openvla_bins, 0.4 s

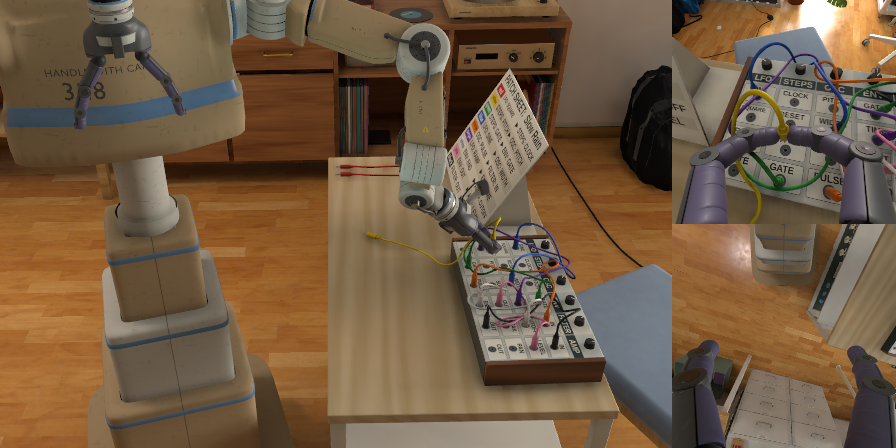R -309 -167 1124, 1 82 57, 96 -17 22, 126, tips 0 -74 146, 0 74 147. L 318 37 1500, 72 45 53, 25 54 -80, 5, tips 0 11 130, 0 -11 130. Base. Camera 1732, -2 -82 -57

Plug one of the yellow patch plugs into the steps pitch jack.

128 128 128 128 128 128 255 128 128 128 128 128 128 129 132 130 128 128 128 0 128 134 133 128 121 137 128 128 128
